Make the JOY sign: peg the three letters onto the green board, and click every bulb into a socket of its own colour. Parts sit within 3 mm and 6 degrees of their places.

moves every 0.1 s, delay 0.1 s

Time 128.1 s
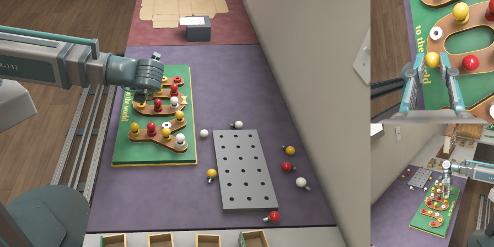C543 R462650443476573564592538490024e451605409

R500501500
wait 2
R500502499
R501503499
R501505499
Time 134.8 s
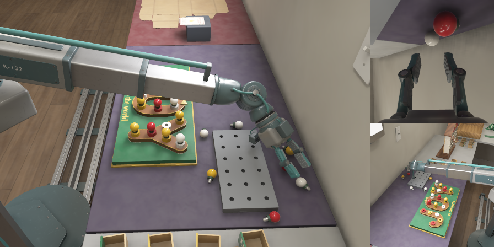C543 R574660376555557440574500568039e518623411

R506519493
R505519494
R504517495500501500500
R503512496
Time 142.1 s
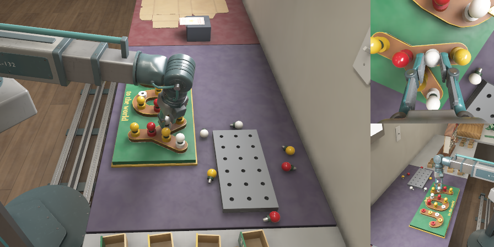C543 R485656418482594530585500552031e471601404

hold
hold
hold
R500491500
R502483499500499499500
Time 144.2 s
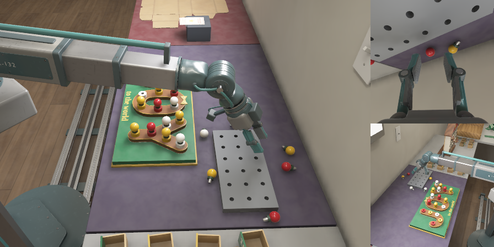C543 R555654391557581488533490594039e497605401

R539515485486493487500
R527515489490495491500
R515510494494497495500
hold
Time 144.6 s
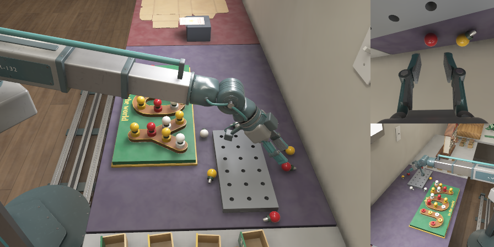C543 R566658387568571482526500597039e503614400

hold
hold
R503507499
R505514498
R507519497
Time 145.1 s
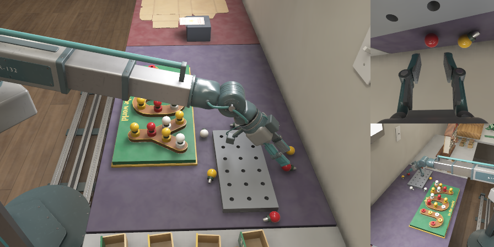C543 R567660387568571482525500597039e504616400

R507520498
R506518498
R505515499
R503510499
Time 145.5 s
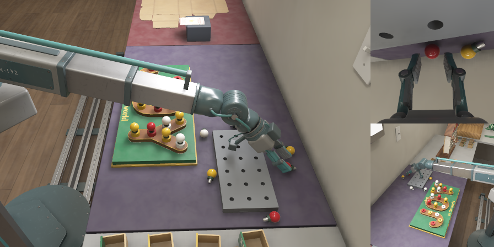C543 R569666386568571482526500597039e506622399

R502507500500499500500
hold
hold
hold
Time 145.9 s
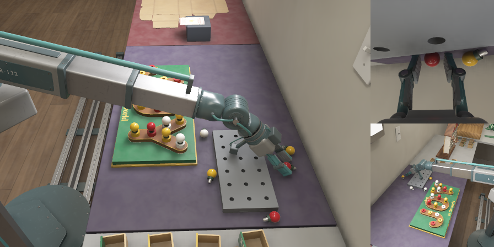C543 R570668386568571483525500597039e506623399

R500500500500500500461
hold
hold
hold
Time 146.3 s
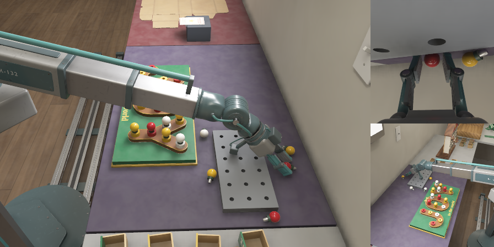C543 R570668386568571483525500597026e506623399

hold
hold
hold
hold
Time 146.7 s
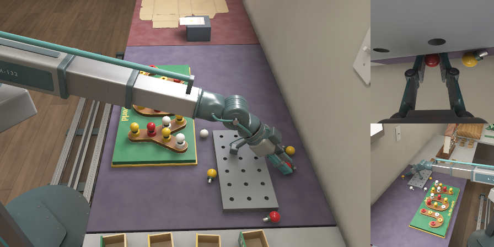C543 R570668386568571483525500597024e506623399

R500491500
R499483501
R492476509503502503500
R483476520506503507500
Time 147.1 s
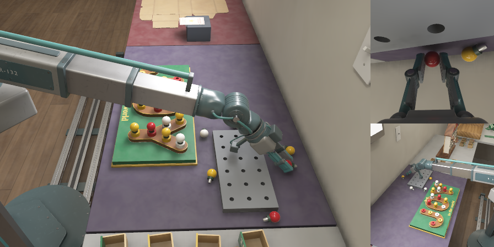C543 R569664387568571483525499597024e506619399

R473478534510506511500
R466481543513507515500
R462484549515508517500
R460486551515509518500
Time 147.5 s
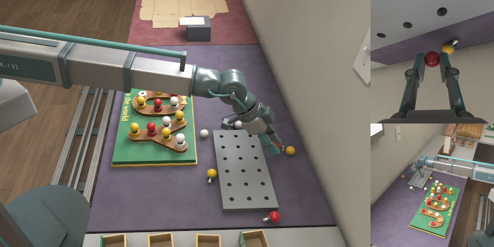C543 R557656402553584490535490593024e503608408

R458489552514509518500
R458490552514510518500
R458491552513510519500
R459492552513510519500
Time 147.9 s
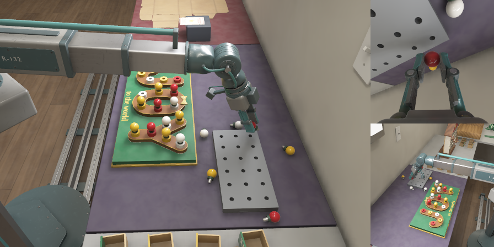C543 R542653419533594499548485586024e499599419

R459492553512510520500
R458494553512510520500
R458494553511510521500
R458495553510511521500
